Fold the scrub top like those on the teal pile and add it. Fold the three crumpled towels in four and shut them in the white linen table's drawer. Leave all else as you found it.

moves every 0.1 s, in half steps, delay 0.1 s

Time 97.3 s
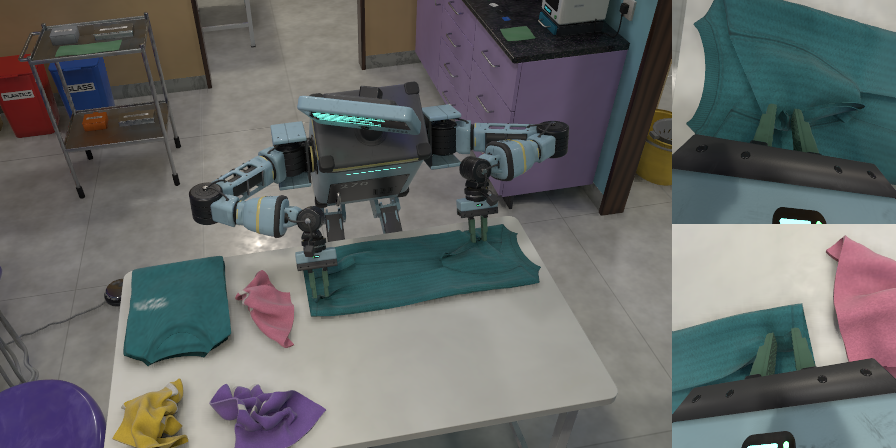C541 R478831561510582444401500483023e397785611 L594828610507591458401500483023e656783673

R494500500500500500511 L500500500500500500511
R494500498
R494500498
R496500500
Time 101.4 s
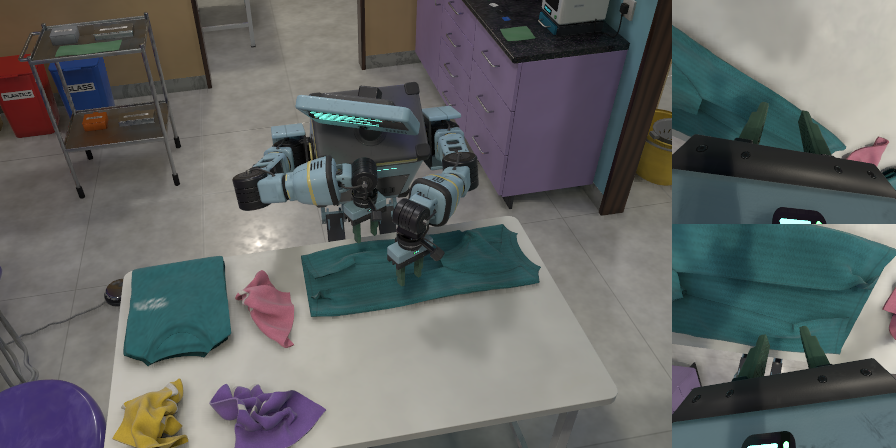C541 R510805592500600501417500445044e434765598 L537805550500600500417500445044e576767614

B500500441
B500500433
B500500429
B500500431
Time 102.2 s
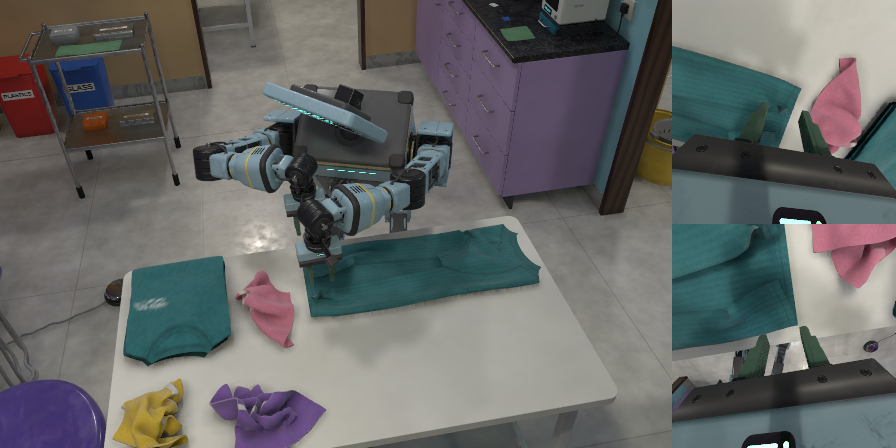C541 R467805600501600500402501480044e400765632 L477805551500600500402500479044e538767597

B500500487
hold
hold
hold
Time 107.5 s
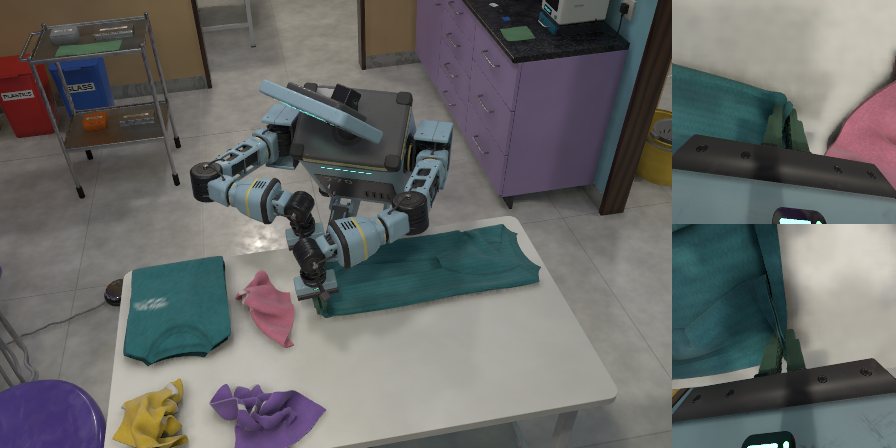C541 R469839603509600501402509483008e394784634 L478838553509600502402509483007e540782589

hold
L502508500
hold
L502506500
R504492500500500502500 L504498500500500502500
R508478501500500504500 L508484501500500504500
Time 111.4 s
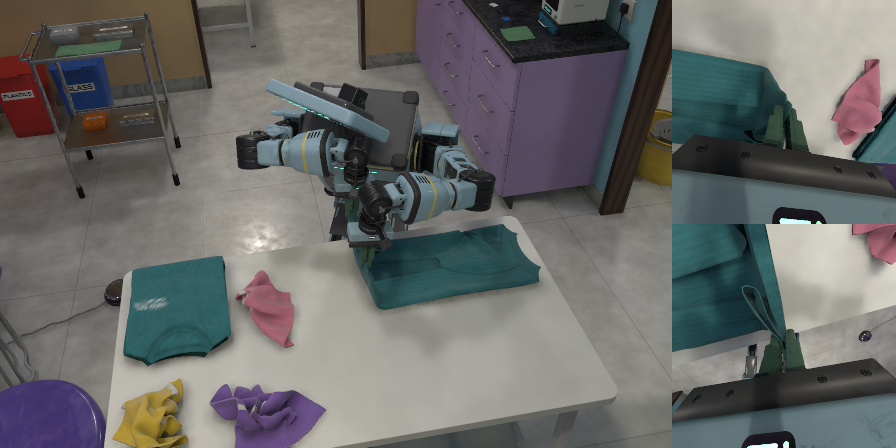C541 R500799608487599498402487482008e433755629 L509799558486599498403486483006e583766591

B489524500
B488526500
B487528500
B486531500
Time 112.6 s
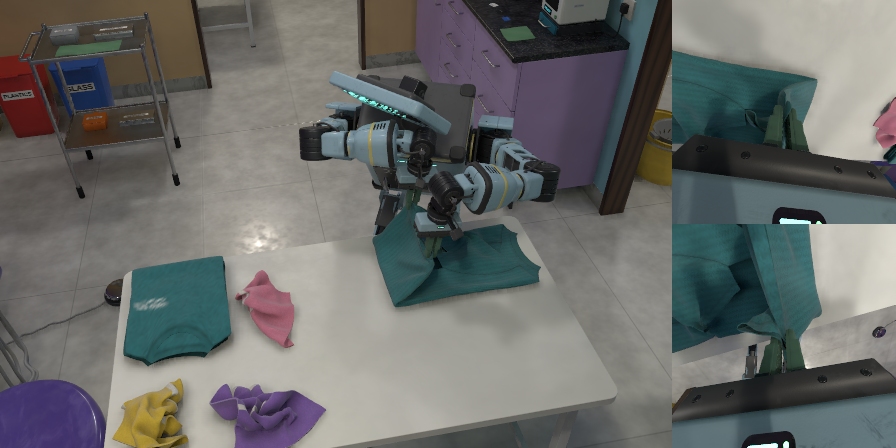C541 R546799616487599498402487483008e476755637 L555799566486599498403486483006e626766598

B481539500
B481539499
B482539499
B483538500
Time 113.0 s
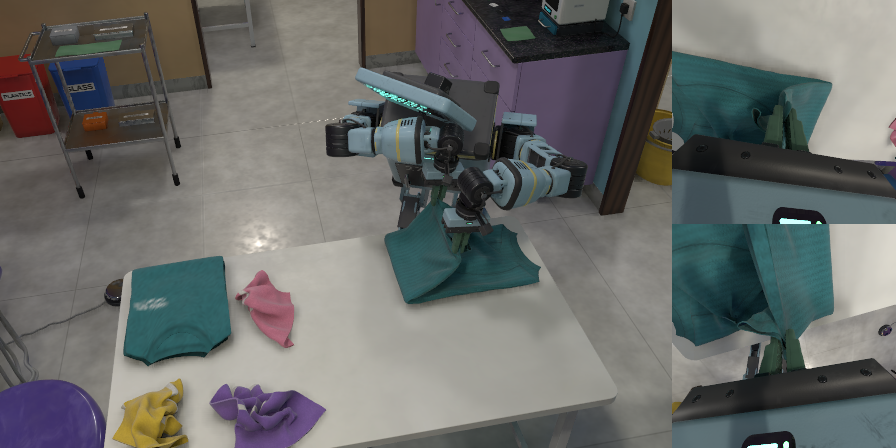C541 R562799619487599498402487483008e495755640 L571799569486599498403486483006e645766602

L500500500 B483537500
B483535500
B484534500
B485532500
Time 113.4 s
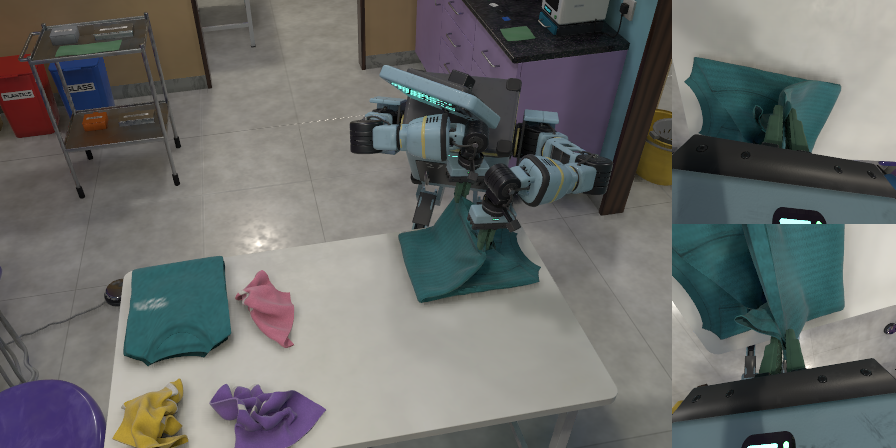C541 R581799622487599498402487483008e512755643 L590799572486599498402486483006e662766604

B486530500
B487527500
B489525500
B490522499
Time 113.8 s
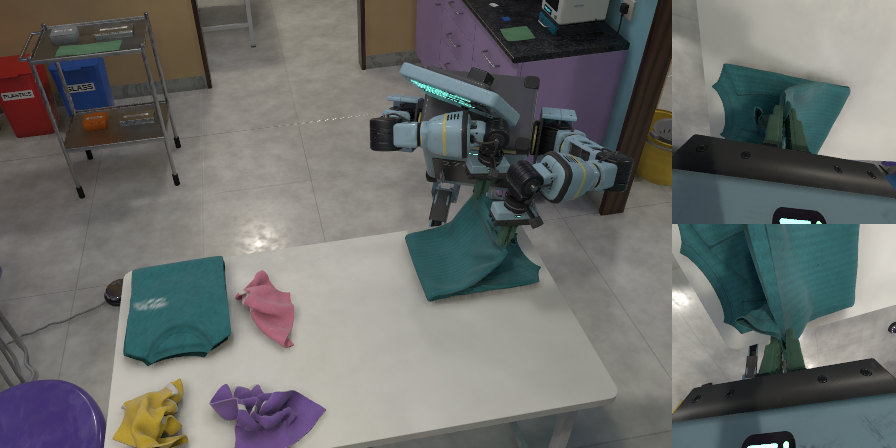C541 R593799624487599498402486483008e526755645 L602799574486599498403486483006e676766607

B491519499
B492516500
B494513500
B495510500
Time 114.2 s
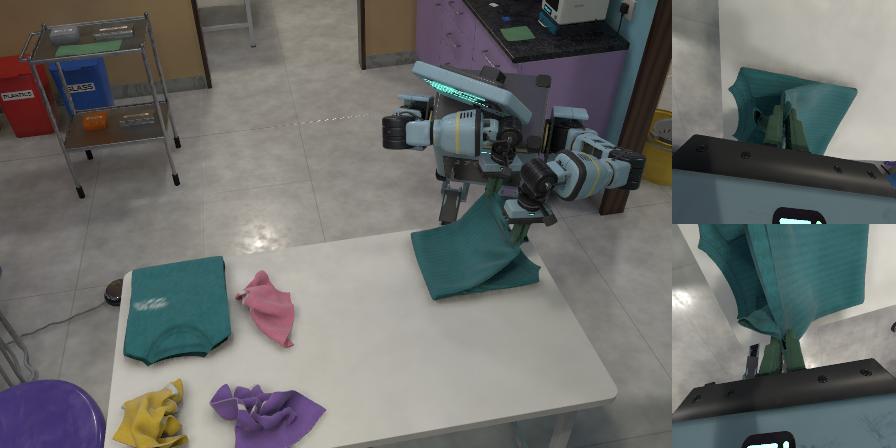C541 R603799626487599498402486483008e535755647 L612799576486599498402486483006e685766608

B497507500
hold
hold
hold
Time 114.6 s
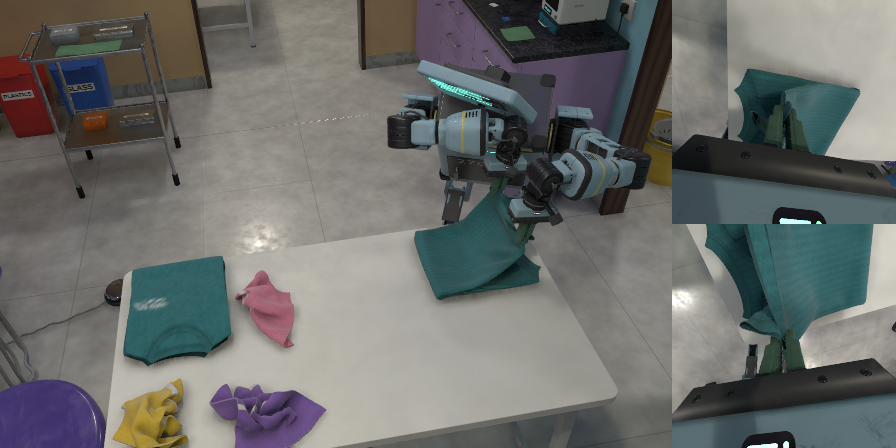C541 R606799627487599498402486483008e539755648 L615799576486599498402486483006e689766609

hold
hold
hold
hold
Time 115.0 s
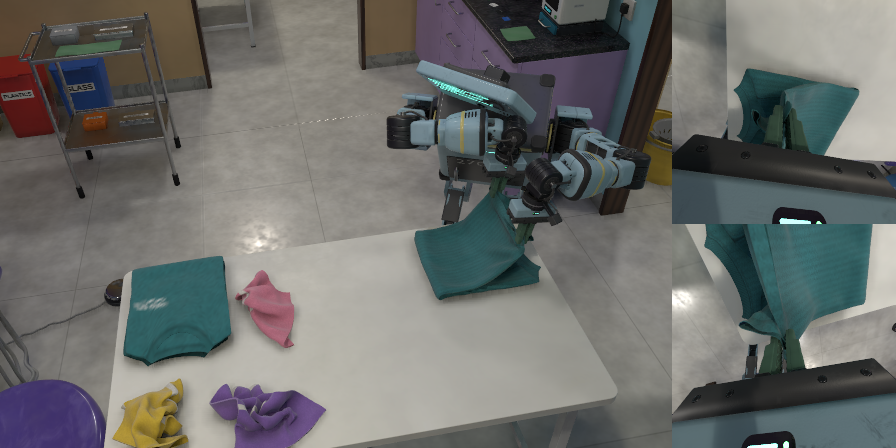C541 R606799626487599498402487483008e539755648 L614799576486599498402486483006e688766609

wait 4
Re502510494
Re499530486
Re506544478
R500502500e506550478
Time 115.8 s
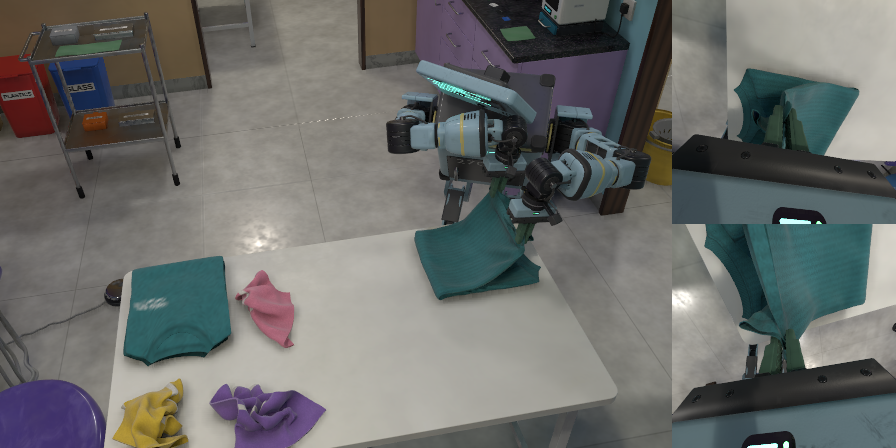C541 R606799626487599498402487483008e539757646 L614799576486599498402486483006e689766609

Re508548481
R500508502 L500506500
R500518502500500502500 L500516502500500502500
R500530502 L502532504500500506500
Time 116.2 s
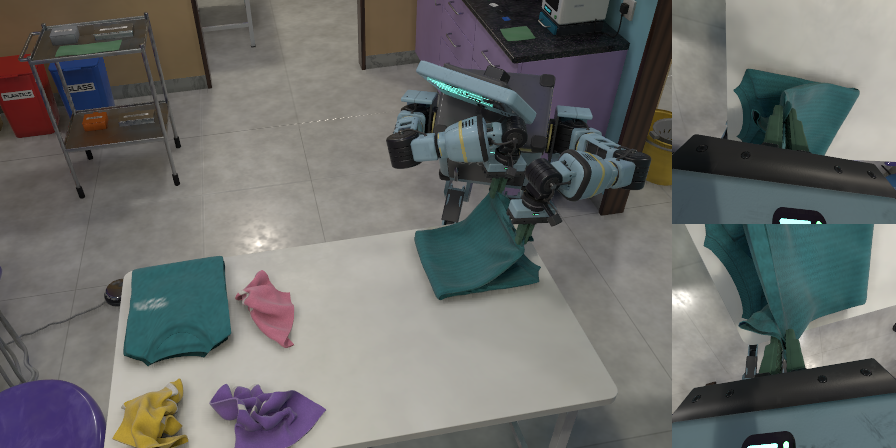C541 R605800627487599498402487483008e540766643 L614800576486599498402486483006e689766609

R502542502500500502500 L502542502499500508500
R502548502500500504500 L502548502500500506500
R502550504 L500548504500500506500
R500548504500500502500e498518496 L500548504499500508500
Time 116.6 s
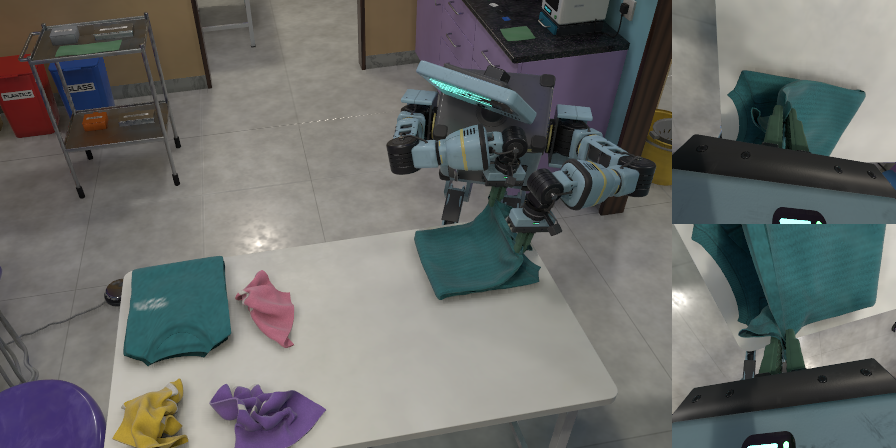C541 R606809627485599497403484483008e540771641 L614809577482598497403481483006e693771608

R500548504500500502500e496516498 L502548504497500508500e526524500
R500548502500500502500 L502550504497500508500e522520500
R502548502500500502500 L502548504499500508500
R508546505500500504500 L508548503499500512500
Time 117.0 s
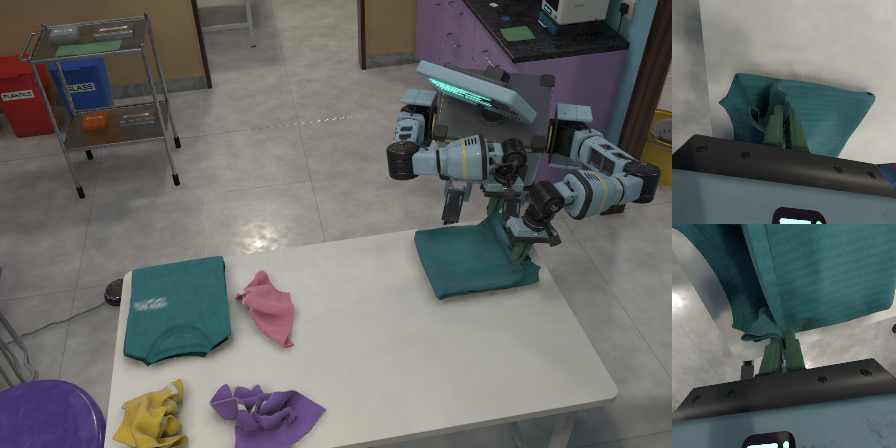C541 R606818628483599497403483483008e539775640 L615818577477597495404476483006e698776608

R514544503500500506500 L514542503499500518500
R524536504498500506500 L524534504496500522500
R530528504497500508500 L530528504496500524500
R536522507499500508500 L536522505496500524500
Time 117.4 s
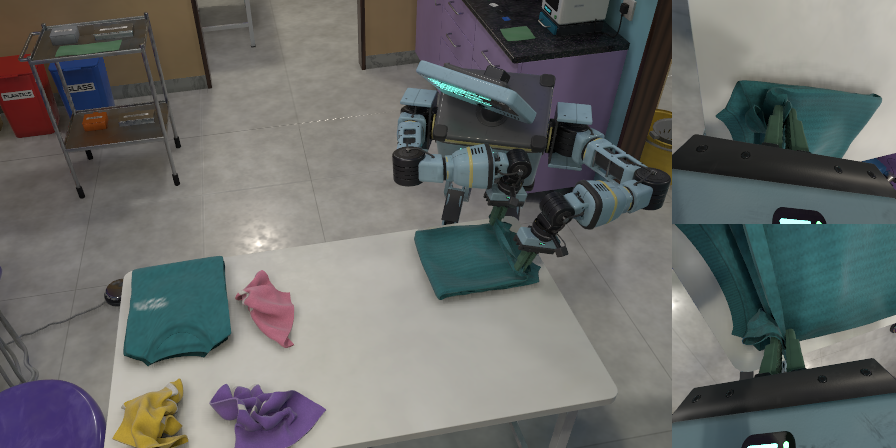C541 R609828629479598496404479483008e543779639 L618828578464593493408463484006e707784610

R538516505499500508500 L540516507498500522500
R534512505497500508500 L534512507499500518500
R526508504498500506500 L526508504499500514500
R516504503 L516504501499500510500
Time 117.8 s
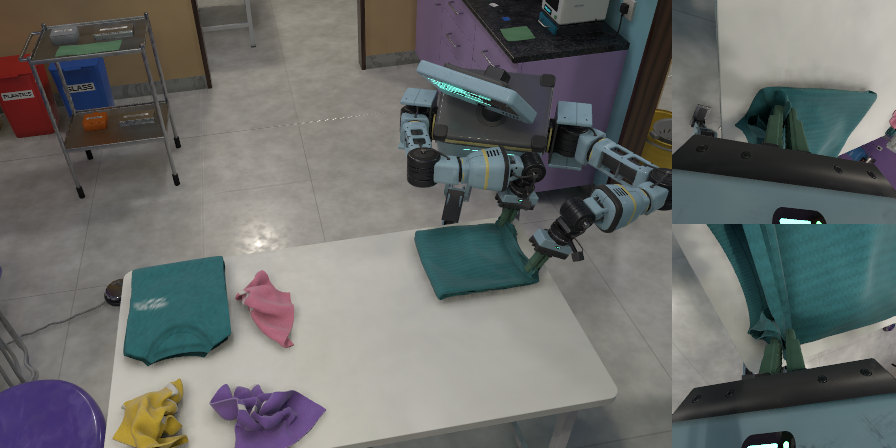C541 R616831630474596495405474484008e553780638 L625831579451587491414451485006e721790617

L506502500500500504500
hold
hold
hold
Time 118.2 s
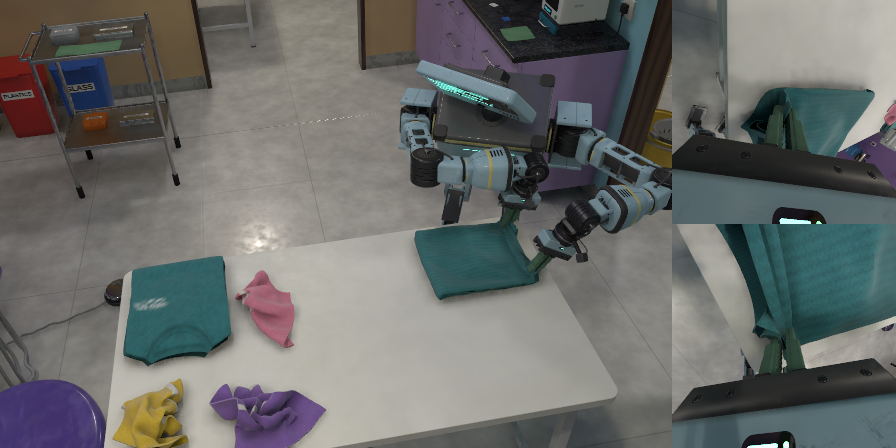C541 R618831630473596495405473484008e556780638 L627831580448585491416447485006e724792619

R502500500500500500497 L502498500500500500497
R504500500500500500514e504512498 L502498500500500500506
R504498500500500500506 L504496500500500498500
R506498500502500498503 L506496500500500498509e504492502
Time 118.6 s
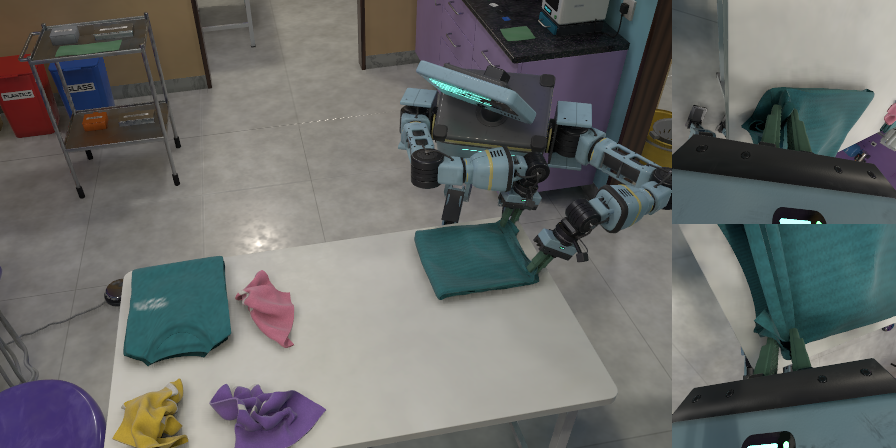C541 R619831630473596495405473484017e556781638 L627831580448585491416447485011e724792619

R506498500e504508498 L508496501500500498500e500486502
R508498501500500498512e504516498 L508496501500500498508e502492502
R508498501e504518498 L508496501500500498500
R508498503500500498506e504518498 L508496503500500496506
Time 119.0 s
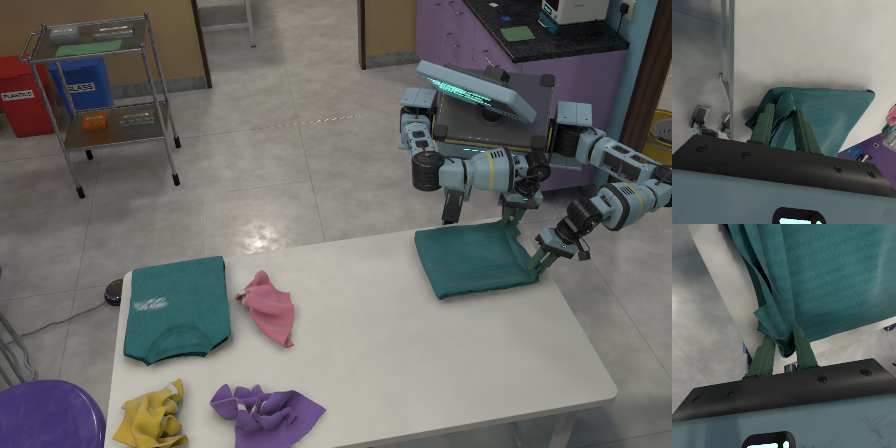C541 R620831630475597496405474483027e557783638 L629830580449586491416448485028e725790620

R510498503500500496500e506520498 L510494503500500496500
R512496501500500494500e506520498 L514494503500500494500
R510498501 L522496504503500490500
R504500500 L528496504503500488500
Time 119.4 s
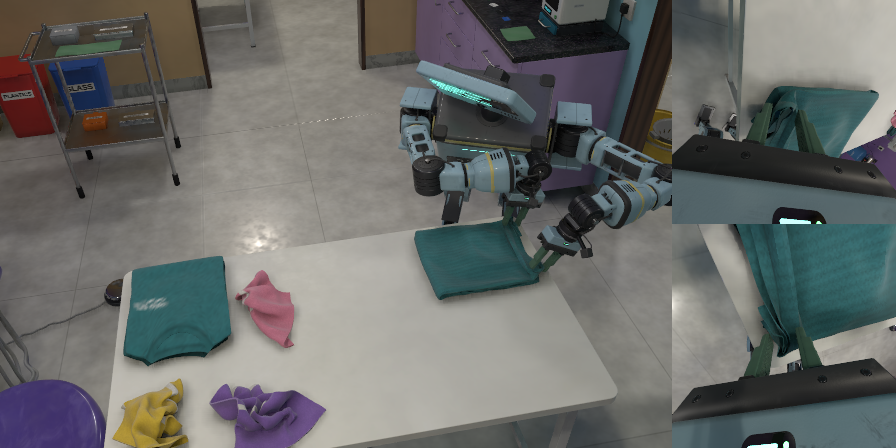C541 R622830631478597496404477483033e558787637 L632829581453588491414452485034e725789620

L520496502
hold
hold
R500500500
hold
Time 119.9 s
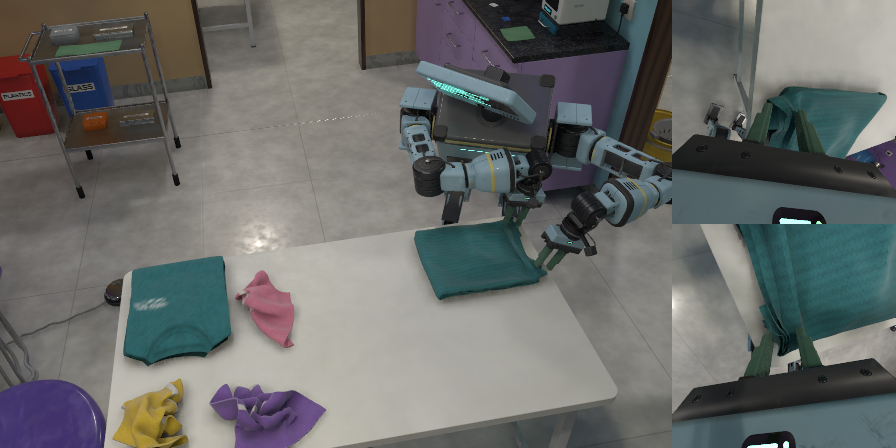C541 R623830631478597496404477483033e558788637 L635829581456590492412456484034e726788621

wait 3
R498486500500500494505e488482501 L500488500501500492504
R496472498501500488512e472460504 L498474500501500486511
R490458495501498482500e459444507 L492460497504500480500
R484450495504498480500e449442510 L484456497504500474500
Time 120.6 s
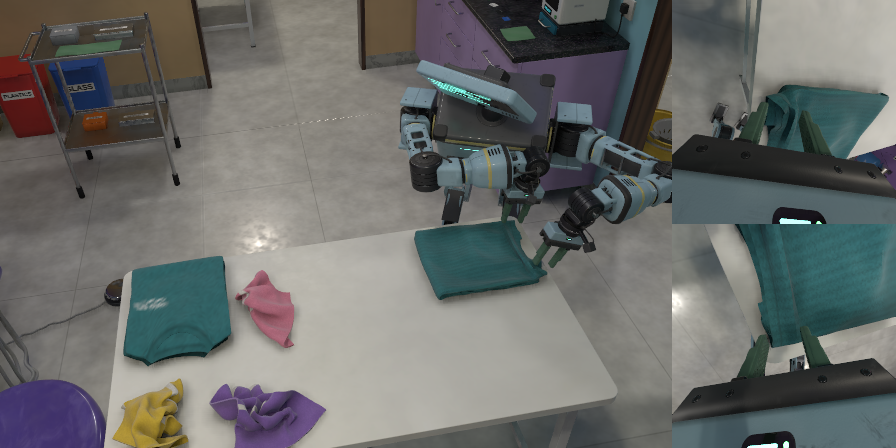C541 R622826631483599497403483483045e556784638 L634825581462592493409462484045e724786619

R468454493503500486500e445440516 L464458495504500476500e462476479
R454460492503500490504e442450517 L448464492502500480505e419466465
R448466492503500492500 L441470489502500480500e408462468
R446468492500500494503 L437468491502500480500e406462474
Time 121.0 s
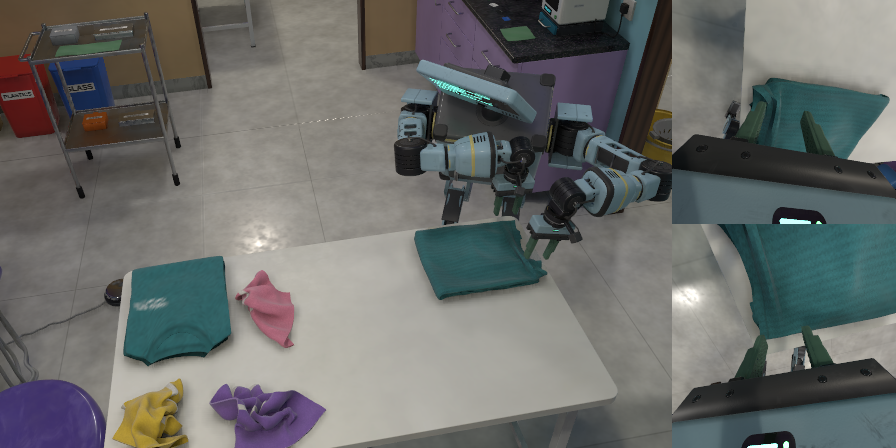C541 R615817629493600499402493482049e544771640 L626817580478597496404478483050e710779612

R449466490500500494500 L439468491503500482500e409464483
R448466492500500494500e448480520 L441468491503500482504
R448468492502500494500e450486520 L443470491501500482500
R448468492502500496503e454488520 L443468491501500484500
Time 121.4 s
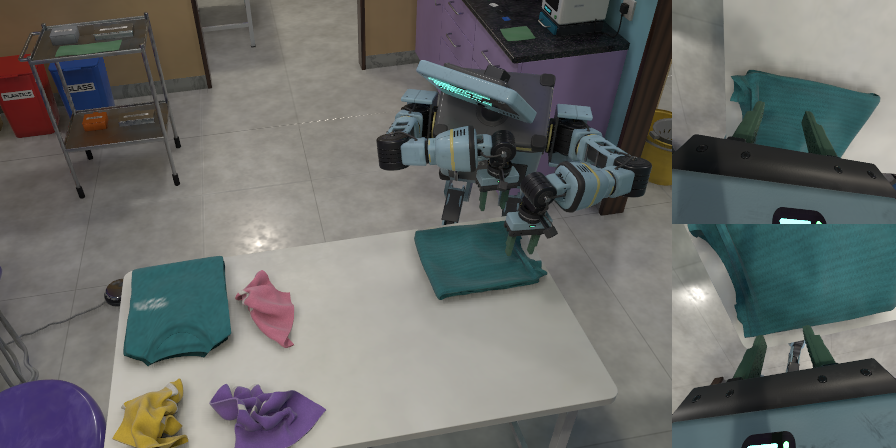C541 R603810627497600499402497482052e532769644 L613810577491600499402491483054e690771608

R458474493500500496500 L452474492501500488500
R470482496 L464482495501500490500
R486490497 L482492497
R496496498 L494498498500500498505
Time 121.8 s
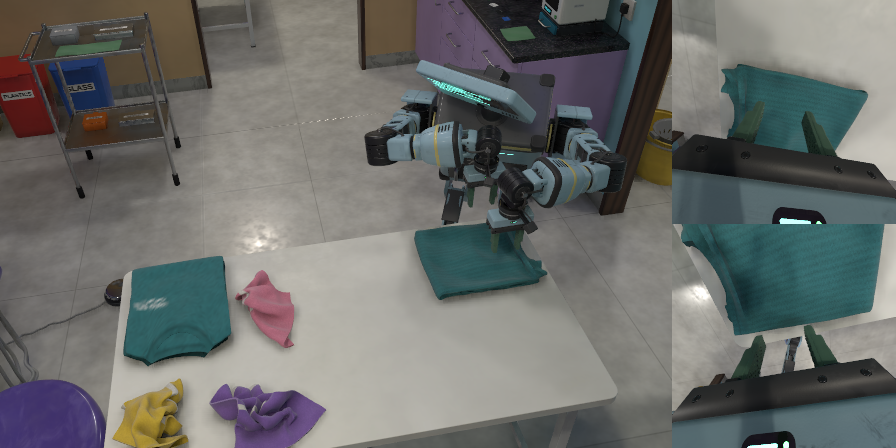C541 R595805626500600500402500482055e524767647 L604805576500600500401500483054e673766608

L502500498
L502500500500500500496
L500500500
hold
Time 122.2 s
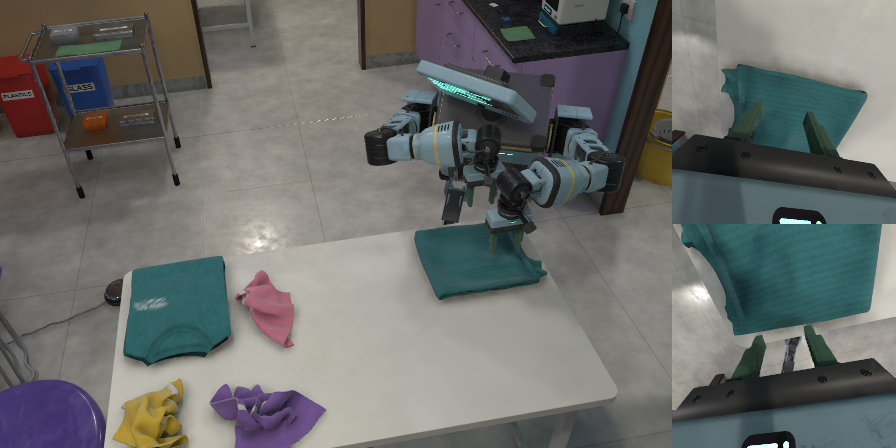C541 R595805625500600500402500482055e523767647 L604805576501600500402501483055e671766608

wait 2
B501498500
B503494500
B506488500
B509481500
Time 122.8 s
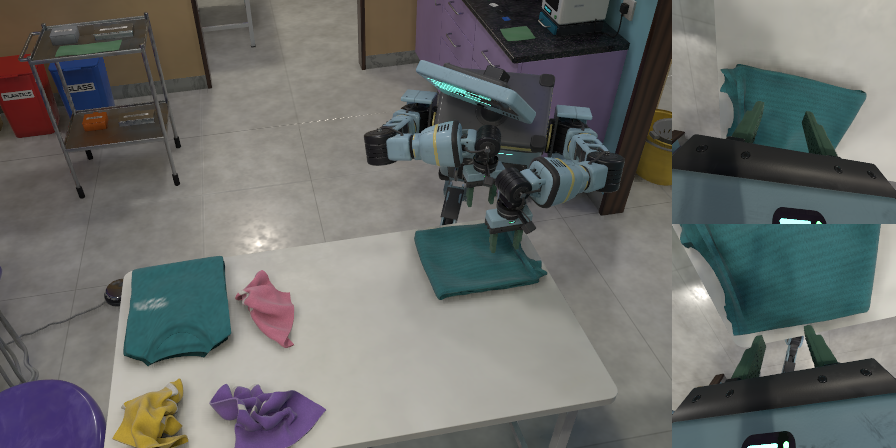C541 R595805625499600500402499482055e522767647 L603805576501600500402501483055e670766608

B511475500
B513470500
B515467500
B517466500
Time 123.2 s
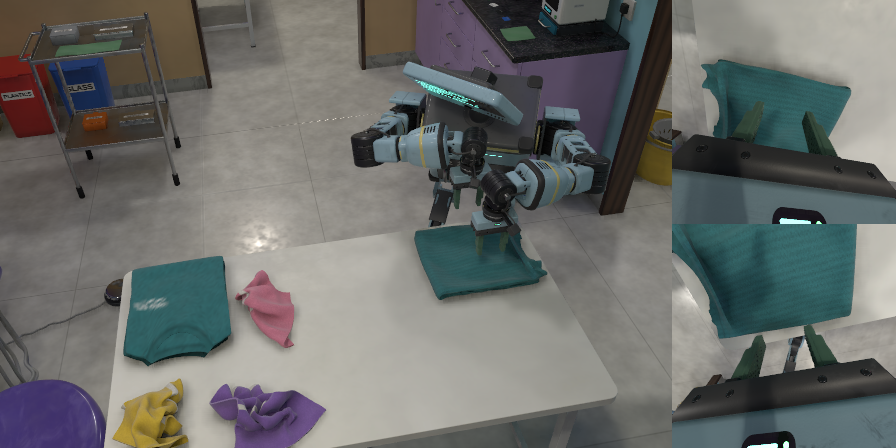C541 R584805624499600500402499482055e512767645 L592805574501600500402501483055e660766606

B517466500
B516466500
B515468500
B513471500
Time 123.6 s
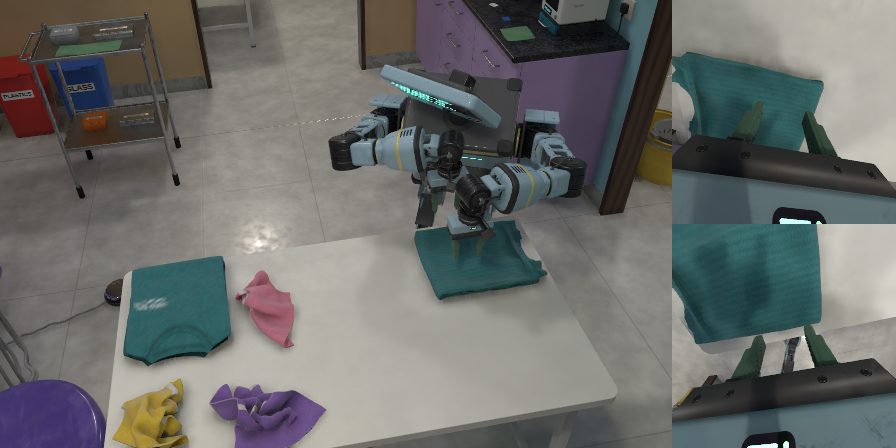C541 R567805620500600500402500482055e495767642 L576805571501600500402501483055e643766603

B511475500
B509481500
B506488500
B503494500
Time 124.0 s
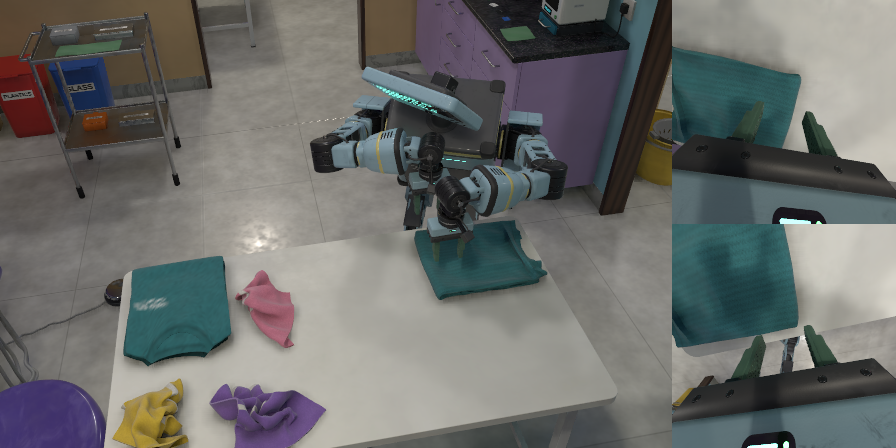C541 R555805619500600500402500482055e483767641 L564805569501600500402501483055e631766601

hold
hold
hold
hold
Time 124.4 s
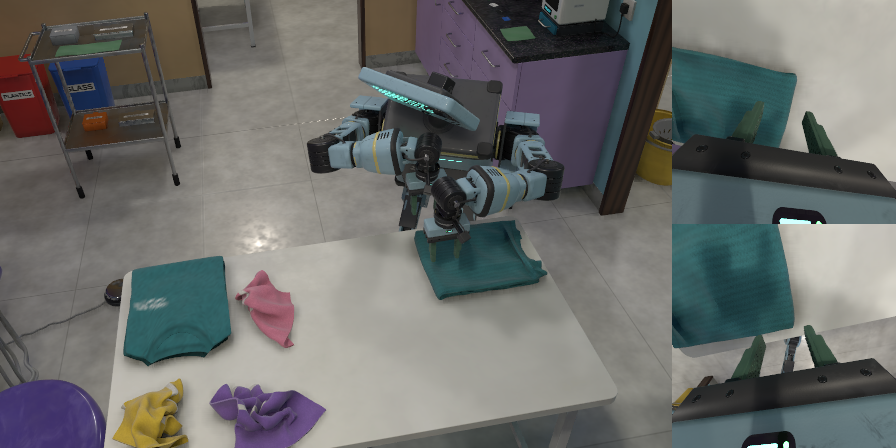C541 R554805618500600500402500482055e482767640 L563805569501600500402501483055e630766601

hold
R500512500500500498500 L500512500500500498500
R498528500500500496500 L498526500500500496500
R496544498500500494500 L496544502500500494500
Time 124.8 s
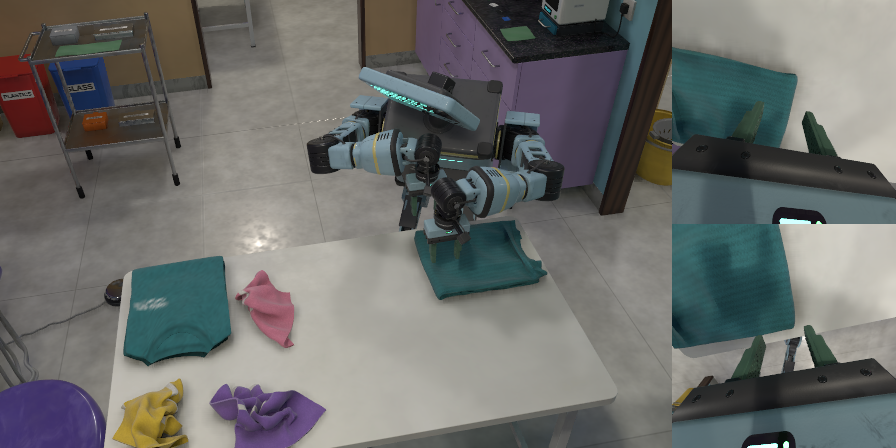C541 R554807618501600500402501482055e481768640 L563806569502600500402502483055e630767601

R496554498503500492500 L496554502501500492500
R496560498503500490500 L498560502501500490500
R496562500501500490500 L498560502501500490500
R496560500501500490500 L498560502503500492500
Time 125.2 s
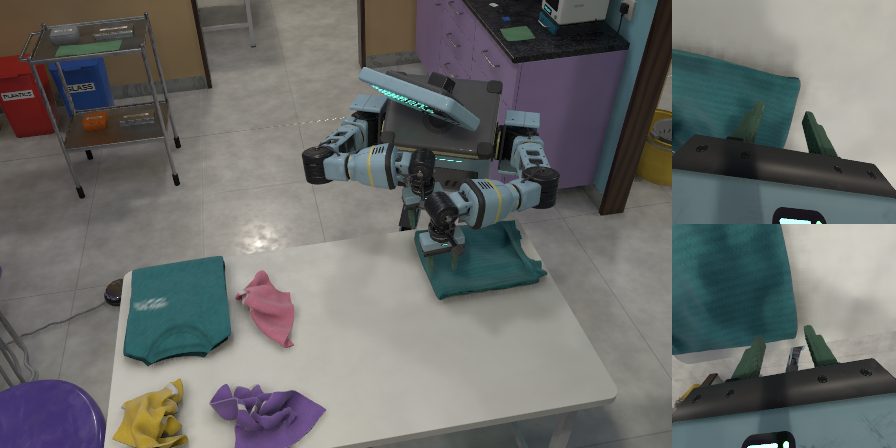C541 R553818618507600501402507482055e477776640 L562818569508600501402508483055e627772599

R498560498501502490500 L498560502503500492500e482522497
R498560498503502490500 L496560502501500492500
R496558500503500490500e481534509 L496556502501500492500
R496546500501500492500e483524509 L498546502501500492500
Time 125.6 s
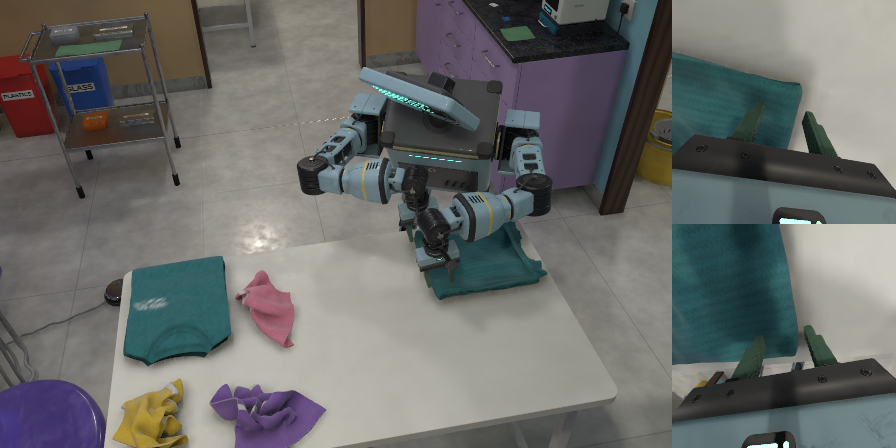C541 R553831618514599503402514483055e473786641 L561831569514599503403514483055e624777599

R498534498e490522505 L498532502
R500518500500500498500 L498518502500500498500
hold
hold
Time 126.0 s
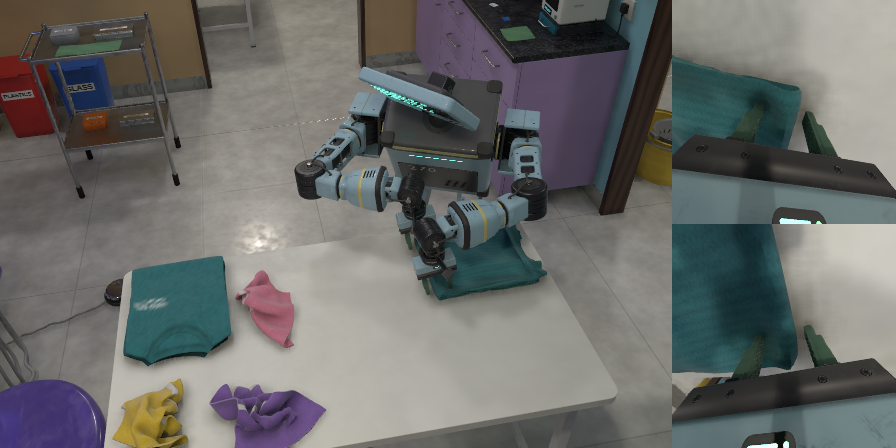C541 R552837617517598503403517483055e470790642 L561837569517598503403517483055e622780598

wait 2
R500502500 L500502498
R500504500 L500504500
L500504500
hold
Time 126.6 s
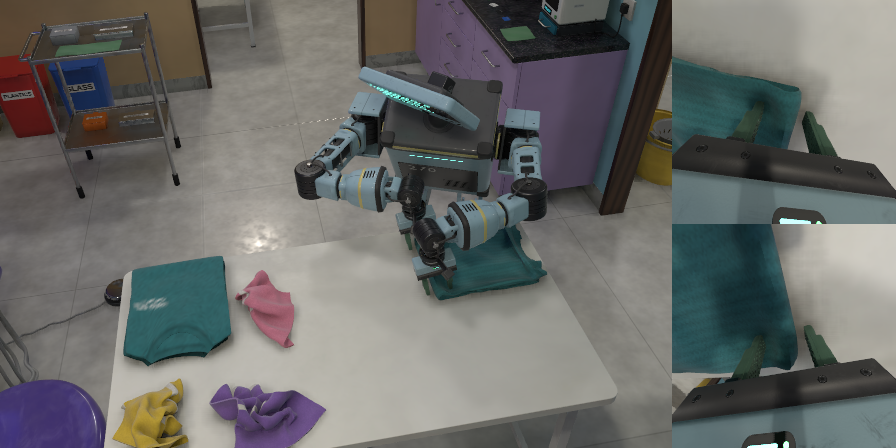C541 R552837617517598503403517483055e470791642 L561837569517598503403517483055e621781598

hold
R500502500 L500504500
R500504500 L500506500
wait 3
R500504498
hold
R500506500
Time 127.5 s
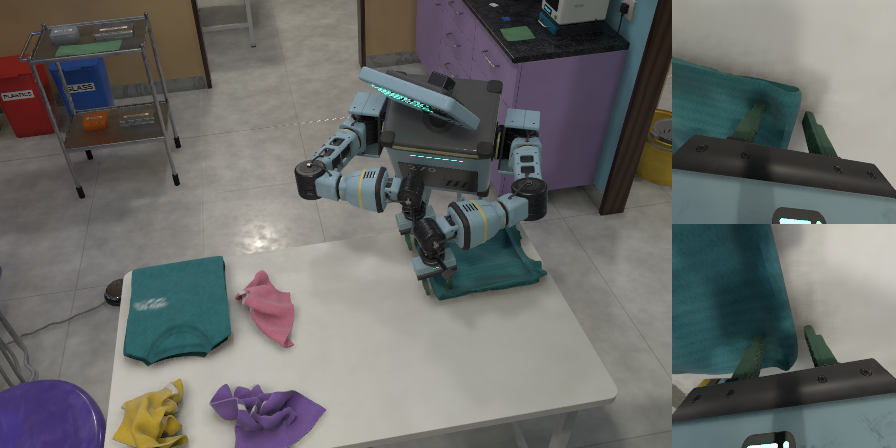C541 R552838617517599503403517483055e470791642 L561837569517599503403517483055e622781598

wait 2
R502504500500500500494 L504506500500500500494
R504504500500500498488 L506506500500500500488
R506504500 L506504500
R504502500500500500492 L506502500500500498492
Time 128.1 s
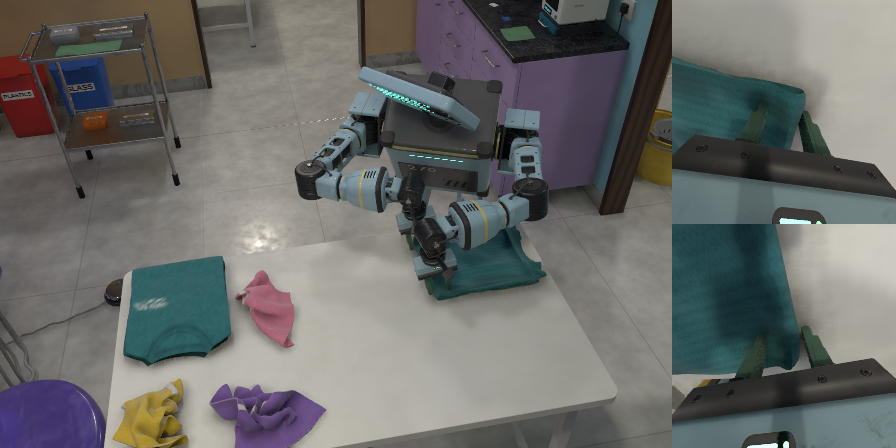C541 R553838618517598503403517483043e471791642 L561837569516599503403517483043e622781598

R506502500 L506502500
R504502500500500500494 L506502500500500500494
R504502500
R504504500502500500493 L506504500500500500492
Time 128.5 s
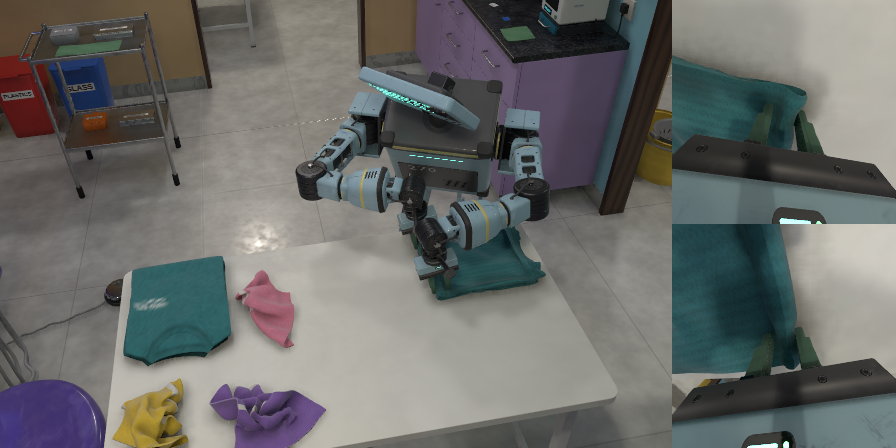C541 R554838618517598503403518483031e471791641 L562837570517598503403517483031e623781598

R506502500 L506504500
R506502500500500502492 L506504500500500500493
R506504500 L506504500
R504504500500498500493 L506504498502502500492
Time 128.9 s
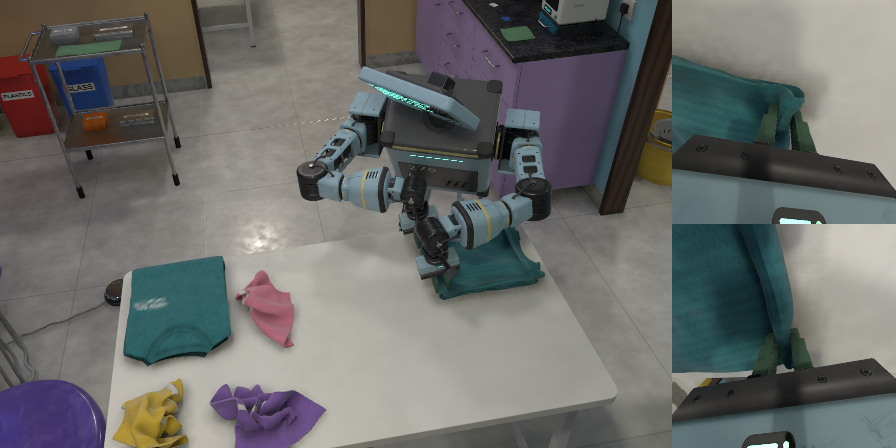C541 R555838618518598503403518483018e472791641 L563837570517598503403517482019e624780598

R504504500 L506504498
R504506500500500500493 L506506500500500500493
R506506500500500502494 L506506500
R506504502 L508506499500500500494
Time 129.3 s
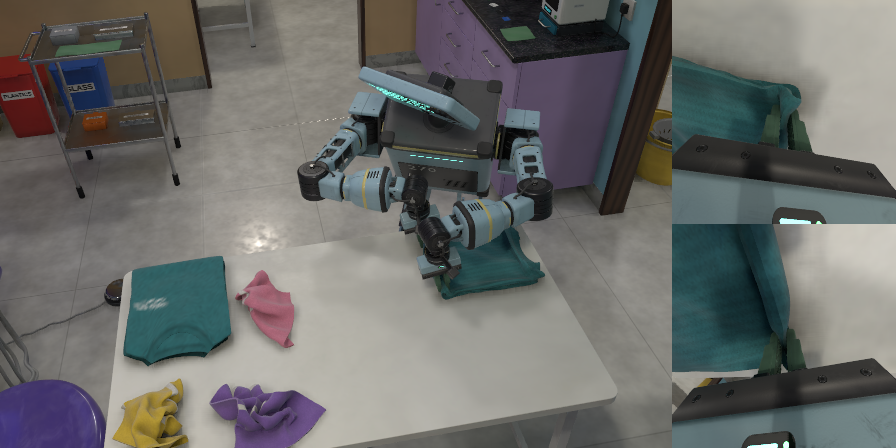C541 R556837618518598503403518483009e473791640 L564837570517599503403517483012e625780598

R506504502 L508506499500500500494
R506504502502500500500 L506506500
L504506500
hold
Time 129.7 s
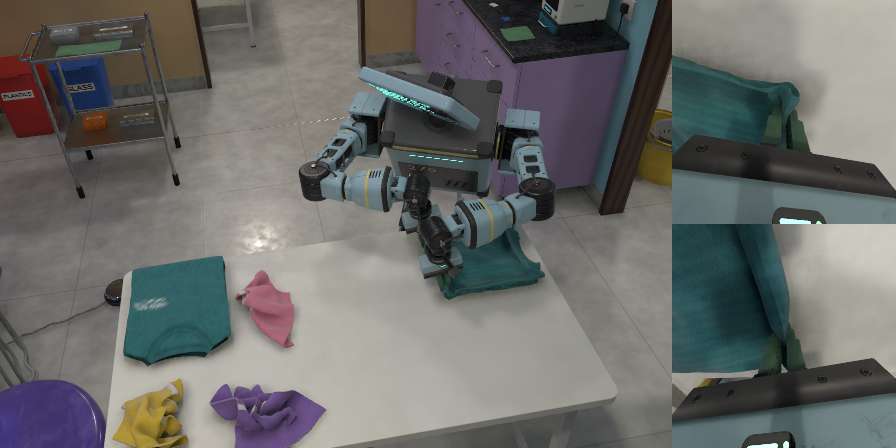C541 R557837618517598503403517483009e474791640 L565837570517599503403517483008e627780598

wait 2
R504492500500500502500 L504494498500500502500
R506478500500500506500 L508480499500500506500
R508460503499500510500 L510462499499500510500
R510446501499500512500 L510450501499500512500
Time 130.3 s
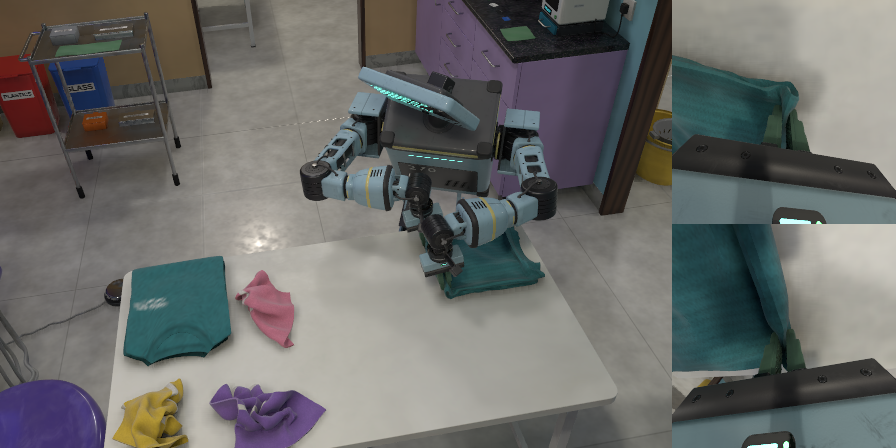C541 R557836618516599503403516483009e475789639 L565835570516599503403516483008e629779598

R510440501497500512500e531448490 L510442501499500512500e532468503
R512440501497500512500e533446493 L510442501499500512500
R514440503499500510500e531452494 L512442501497500508500
R516440503500500506500 L514442501500500506500
